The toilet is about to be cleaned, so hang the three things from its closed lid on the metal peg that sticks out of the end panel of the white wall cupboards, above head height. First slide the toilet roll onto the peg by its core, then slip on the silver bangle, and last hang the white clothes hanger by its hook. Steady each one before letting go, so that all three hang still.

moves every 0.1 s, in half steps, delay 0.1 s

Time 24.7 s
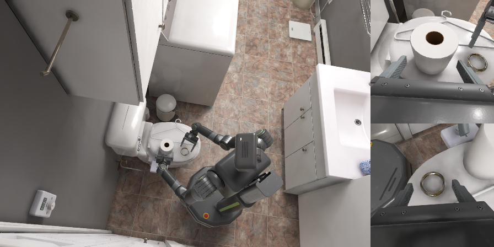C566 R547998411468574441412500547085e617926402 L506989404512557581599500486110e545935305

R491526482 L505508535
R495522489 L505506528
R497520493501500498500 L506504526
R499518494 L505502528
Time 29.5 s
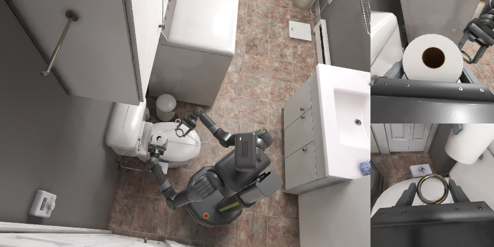C566 R530943425440556443420457542070e615924407 L493927409520533592598500479099e520926299

R477388501503498531500 L464398485514504497500
R478386500504498532500 L461396485512504496500
R480386498504498532500 L460396487511502495500
R482386497504500532500 L458400488509500497500
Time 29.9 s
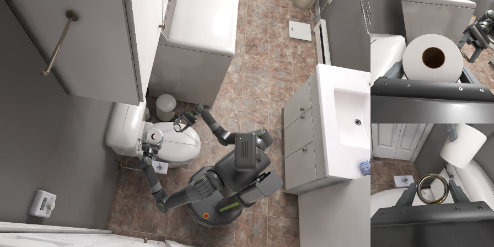C566 R523915425428540443434436539070e612921411 L484902406525523594597498475100e501912292

R485386497504500532500 L456398486509500497500
R486386495504498532500 L456400486509498494500
R487386494504498532500 L454400485509496494500
R491386492504498532500 L455400484509496497500
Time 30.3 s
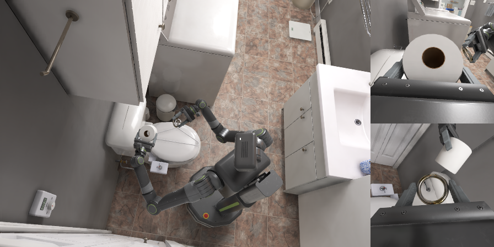C566 R520893425421526444448422536070e609918414 L474883403525516595597497475100e491900290

R494384491504498532500 L455400484511496495500
R495384489504500532500 L457400485511494495500
R498384489504500532500 L457398482511494495500
R499384487503498531500 L458398480511492495500
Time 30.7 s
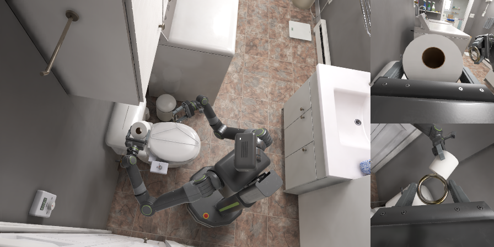C566 R517865423418506444471410532070e603911420 L463858399522508597598494479100e482882286

R501384488504498529500 L457398478511492495500
R502384487504500529500 L459400474512492496500
R505386486503500531500 L462400474513492495500
R507386486504500532500 L463398472515492496500
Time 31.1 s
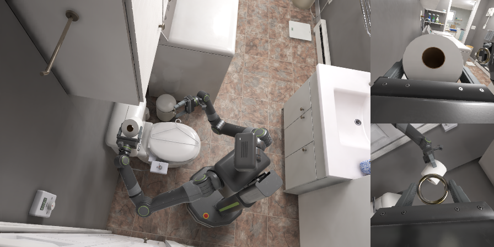C566 R517842420418492443489405529070e598904425 L454839395517500599598492483100e478872285

R507386486504500532500 L464396468515490496500
R509386484503500531500 L466398464515490496500
R511386484503502531500 L467398463515492496500
R513386485503502531500 L470398459517492497500
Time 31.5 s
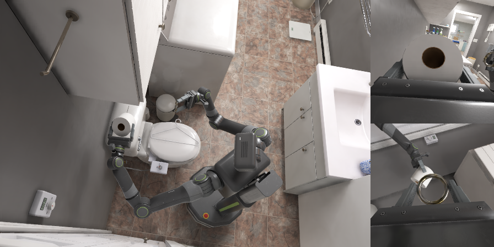C566 R517817417423474442512404526070e593894430 L445817388510489599599490489100e476860283

R513386485501502530500 L472400456518490495500
R514386483502502528500 L474400453518490495500
R515386481502504528500 L477400450519492496500
R516390484501504530500 L479402446521492498500
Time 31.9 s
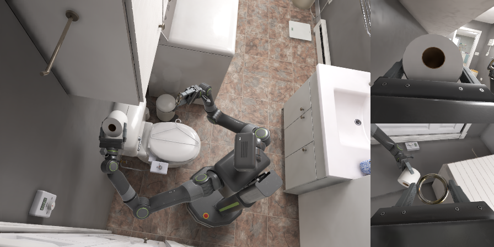C566 R519792414430459442533409524070e587880435 L437795379503477597599488494100e476851282

R515400486501502527500 L481404443521490498500
R514422487501502520500 L483404440521492498500
R512446489500502514500 L485406438521492498500
R508472496 L485408434521492498500
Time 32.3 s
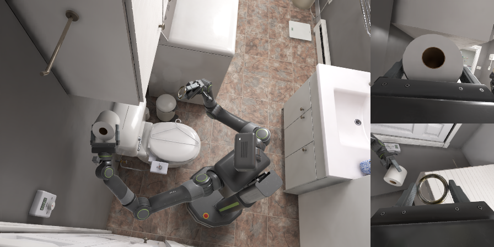C566 R522769410438446443552417522070e583866437 L431771364496460592599486499100e477841280

R506492499501500503500 L487410430521492498500
L490412427524492497500
R506500499 L494414425526492498500
L496418422526492498500
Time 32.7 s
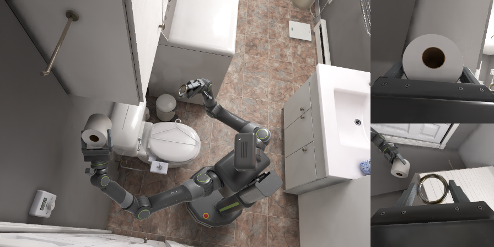C566 R522767410439445443554418522070e583865437 L428754351490448585599484502100e477836280

L497420417526492498500
L497422413526492498500
L500426412526492498500
L502432413526494498500
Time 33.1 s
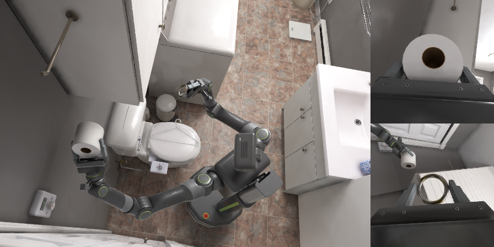C566 R522767410439445443554418522070e583865437 L426737332484433573598482504100e478831280

L504438417526494498500
L506452436520494499500
L506468456514496500500
L506482477
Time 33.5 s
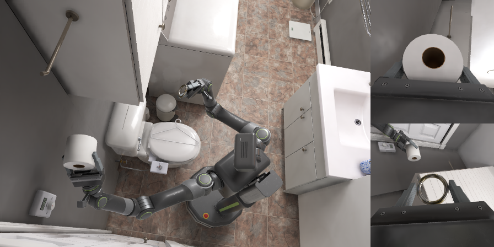C566 R522767410439445443553418522070e583865437 L425724315480422559598480506100e479826280

L505492493503500499500
hold
hold
hold
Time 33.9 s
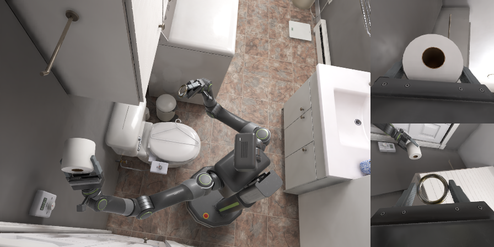C566 R522768410439445443553418522070e583865437 L425722312480420556598479505100e479825280

hold
R507498497 L507498500
L510496500
R507498497 L510496500
hold
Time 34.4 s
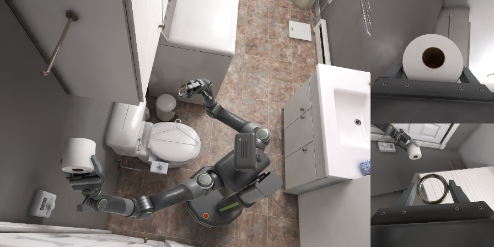C566 R522767410439445443553418522070e583865437 L426722312480420556598479506100e479825280

hold
hold
R504496501 L506496499
R504492501 L506490499e498496506
R506484499e498486499 L507482500e497486508
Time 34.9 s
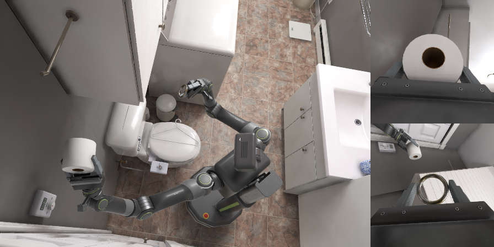C566 R522767410439445443553418522070e583865437 L426722312480420556598479506100e479825279

R506478499e498480496 L507476500e497480508
R506470499e498474496 L506470499e497474508
R506464499e498466496 L506462499e497466508
R506460499e498462496 L506456499e497460508
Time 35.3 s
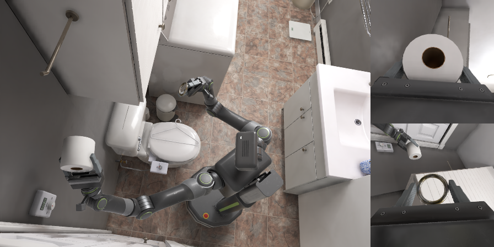C566 R523762410439445443554418522070e583860437 L426717312480420556598479506100e479821280

R506454499e498456499 L506452499e495456511
R506448499e497450501 L506448499e495454518
R506448499e497450501 L506448502e494454520
R504454501e498456499 L507450500e494456515
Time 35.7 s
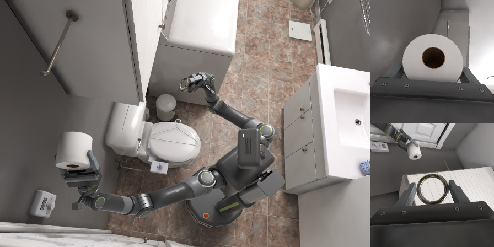C566 R523751410439445443553418522070e583850438 L426706312480420556598479505100e479811281

R504458501e497460498 L506456499e496458509
R504460498e498462496 L506458499e497460508
R504462498e498464496 L506460499e498462503
R506460499e498462496 L506458499e497462505
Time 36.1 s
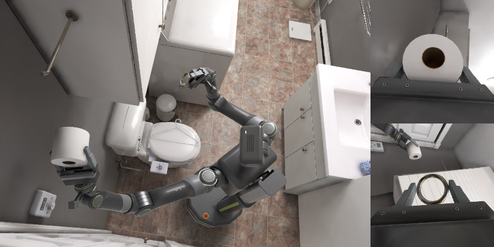C566 R522742410439445443553418522070e583841438 L426697312480420556598479505100e479802282

R506458499e498460499 L506456499e497458508
R506456499e498458499 L507454500e498458510
R506458499e497460498 L507456500e497460508
R506460499e498462496 L507458500e497462505
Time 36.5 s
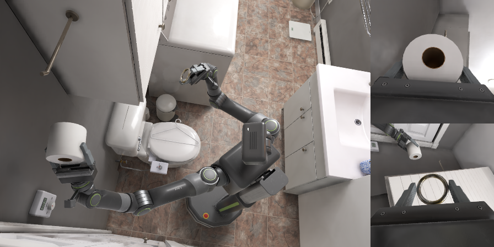C566 R523732410439445443553418522070e583830438 L426686312480420556598479505100e479790282

R506462499e498462496 L506460499e498462503
R506458499e497458498 L506456499e497460508
R506456499e497458498 L506456499e497458508
R506456499e497456498 L507454500e496458509
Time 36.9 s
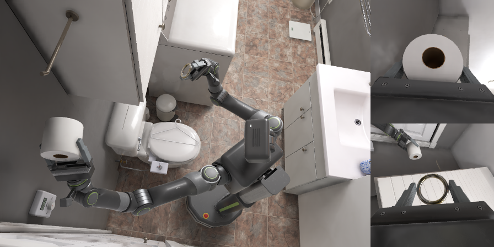C566 R522724410439445443553418522070e583823438 L426679312480420556598479506100e479784282

R506458499e497460498 L507456500e497458508
R506458499e498460496 L507458500e498460506
R506458499e497458498 L506456499e496460509
R506458499e497460498 L507456497e496458509
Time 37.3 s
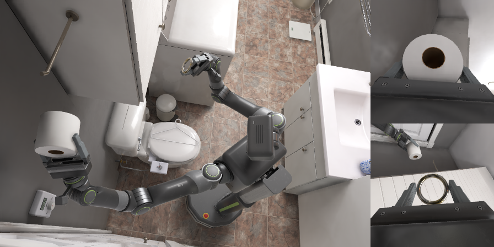C566 R522714410439445443553418522070e583811438 L426668312480420556598479506100e479772282

R506460499e497460498 L507458500e498462506
R506458499e497460498 L507458500e497460508
R506458499e497460498 L506458499e497460508
R506458499e497460498 L506456499e497460508
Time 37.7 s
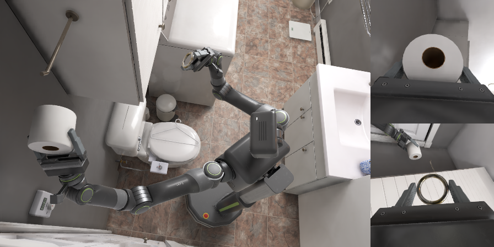C566 R522706410439445443553418522070e583805438 L426661312480420556598479506100e479766282

R506458499e498460496 L507456500e497458508
R506458499e497460498 L508456498e497460508
R506458499e497460498 L508458498e497460508
R506460499e497460498 L507458500e497462508
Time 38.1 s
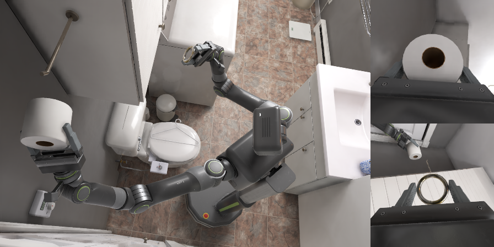C566 R522697410439445443553418522070e583796438 L426651312480420556598479506100e479756282

R506458499e497460498 L506456499e496460509
R506458499e498460496 L506456499e497460508
R507454500e498456499 L507454500e496456509
R507456500e498458499 L508456498e497458508
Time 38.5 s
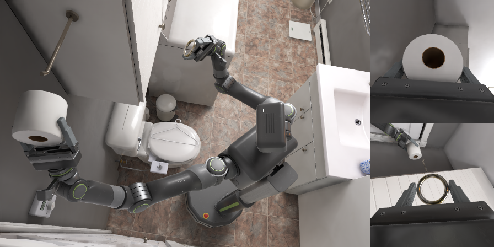C566 R522688410439445443553418522070e583787438 L426642312480420556598479506100e479747281

R506458499e498460496 L508458498e497460508
R506460499e498462496 L507458500e497460508
R507464497e498464496 L507462500e498464503
R506470499e497470493 L506468499e501468496
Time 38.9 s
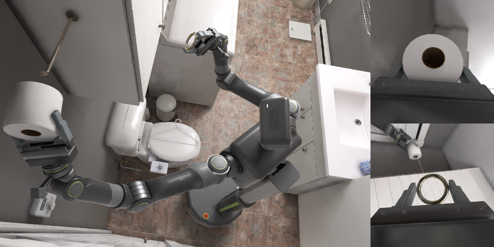C566 R522678410439445443553418522070e583776438 L426633312480420556598479505100e479736281

R506476499e497476493 L506476499e499476497
R507482497e498484496 L507482497e499484502
R506488499 L508490498
L507494500
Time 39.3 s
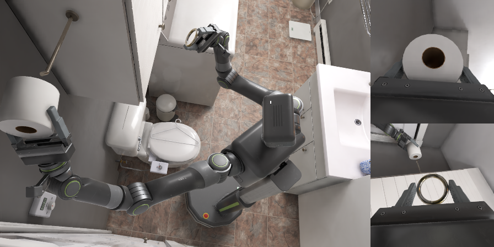C566 R523674410439445443553418522070e583773437 L426629312480420556598479506100e480733279

hold
hold
hold
hold
L515498510497500501500
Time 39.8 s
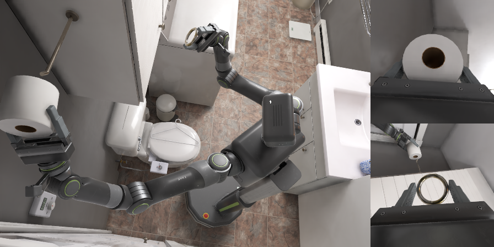C566 R522674410439445443553418522070e583772437 L425629312480420557598479506100e480732279

R507498497 L519498525496502499500
L517498536497504501500
L513498541497508501500
L509498540497512501500
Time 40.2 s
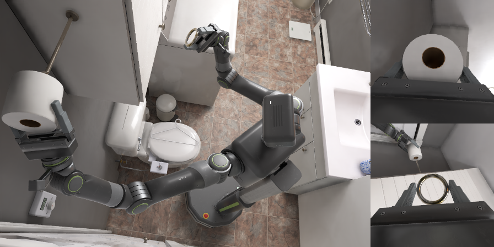C566 R523674409439445443554418522070e583772437 L428629318481422559598479504100e478733282

L507498536500512500500
L506496533502514501500
L506496533502514501500
L506496533500514500500
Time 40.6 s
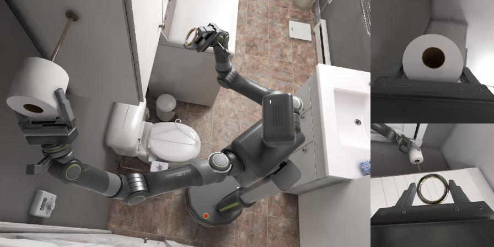C566 R522674410439445443553418522070e583772437 L427629325486422561598479495100e476733288

L508496535500514500500
L510496538500510500500
L510496541
L513496541502502501500
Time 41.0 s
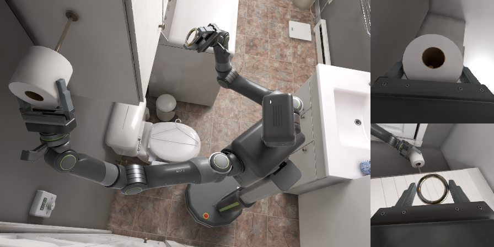C566 R522674410439445443553418522070e583772437 L427629335492422562597479486100e474732298

L514496539
L514498539
L513498538
L511498540
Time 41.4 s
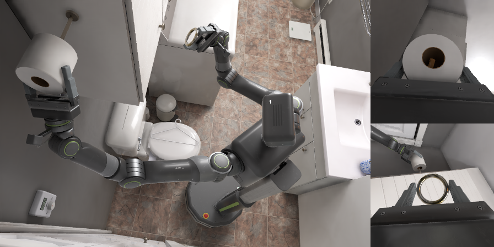C566 R522674410439445443553418522070e583772437 L429629343493422562597479485100e473733301

L513498541
L516502540
L514506539
L513506538
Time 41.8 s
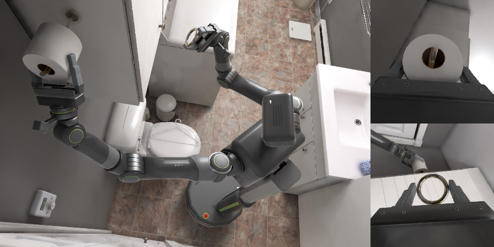C566 R522674410439445443553418522070e583772437 L430630353493422562597479485100e472735308

L513508538
L513508538
L512508535
L513508531
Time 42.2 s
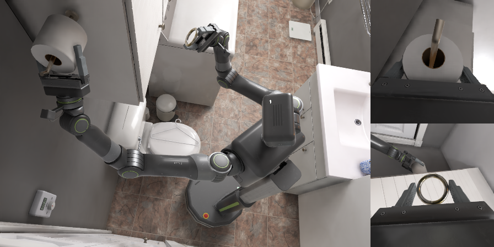C566 R522674410439445443553418522070e583772437 L431632361493422562597479485100e472737311

L512506525
L510504521
L510502517
L510500510
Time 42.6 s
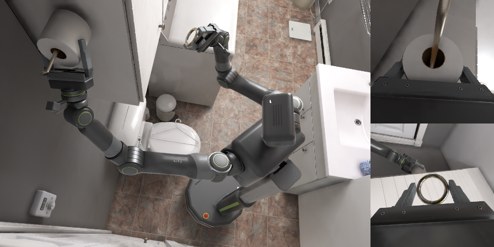C566 R522674410439445443553418522070e583772437 L432635367493422562597479485100e471739315

hold
hold
hold
L508498498498500499510
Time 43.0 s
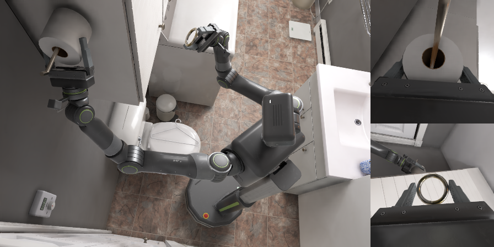C566 R522674410439445443553418522070e583772437 L432635368493422562597479485100e471740315

hold
hold
hold
hold
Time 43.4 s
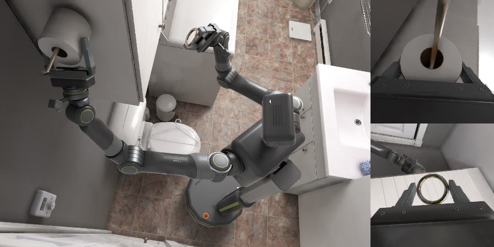C566 R522674410439445443553418522070e583772437 L433635368492422562597479485110e471740315

hold
L506506495498500503500
L506520487493502507500
L505532479488502511500
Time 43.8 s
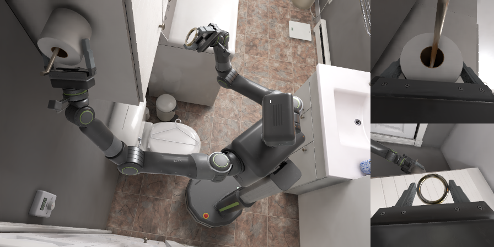C566 R522674410439445443553418522070e583772437 L433637368494423563597480485110e471740314

L503540475486500513500
L502546472486502513500
L504546473485502514500
L503546475485502514500
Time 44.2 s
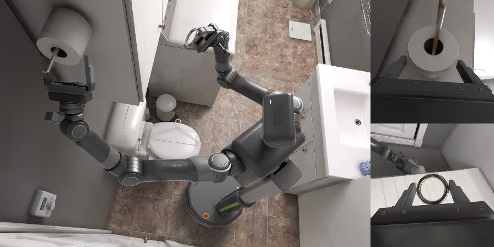C566 R522674409439445443553418522070e583772437 L432648362502431572598489486110e471743303

L504546476485502514500
L508546479484502513480
L511544481484504513500
L524544490484508516500
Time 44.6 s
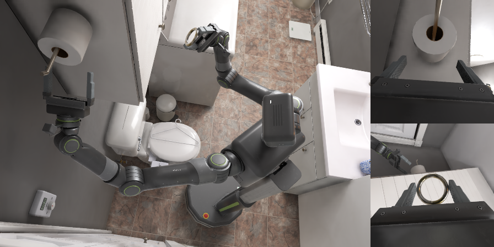C566 R522674410439445443553418522070e583772437 L432657358509439579599496485110e472745296

L545548505486514517500
R506498495502498501500 L567544515485520519500
R506496485505496506500 L585532518484522520500
R509492470512492511500 L599518512487524523500
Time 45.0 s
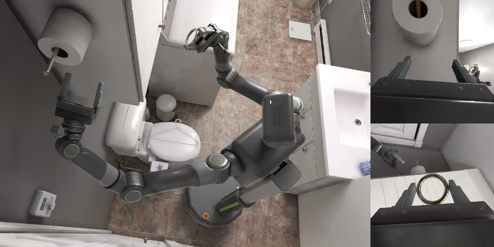C566 R522674408441445441555419521070e582772437 L445667359529453583595508471090e473747290

R510488454517486514500 L606506505490526522500
R510488444519484515500 L609492500490528522500
R509488441522482518500 L610482496491526523500
R509490441524482519500 L609476493494524523500
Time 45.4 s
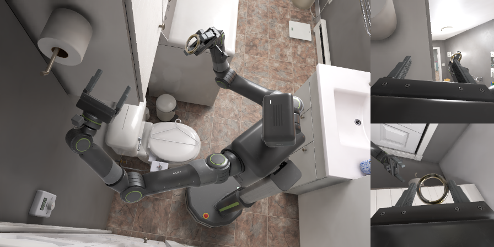C566 R523672398453447429561422517070e580768434 L465667360550464579587519454090e473746291

R513490443521482519500 L611472492496524524500
R515490443521482519500 L611470492496524524500
R513492443521482519500 L608470495496522524500
R513494443521482519500 L609470498496524524500
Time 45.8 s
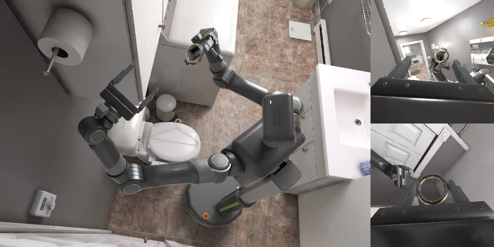C566 R525670384474456414571431514070e574758428 L491661359570479568571532437090e472739301

R514494441521482519500 L609474500494524523500
R513494446521484519500 L605476503494524523500
R514494449519484518500 L600478504495524521500
R512496458516486516500 L587480502495520518500
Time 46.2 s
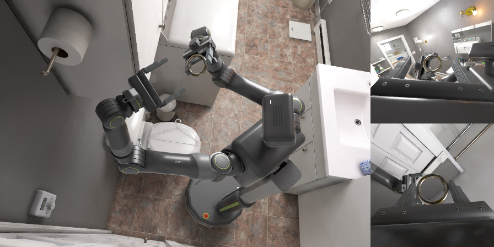C566 R526669374489466407578439514070e572751424 L510656359582494556554539426090e473731314

R509496470512490511500 L563484497496514512500
R508498481508494506500 L537490496500508507500
R505500489 L517496497
hold
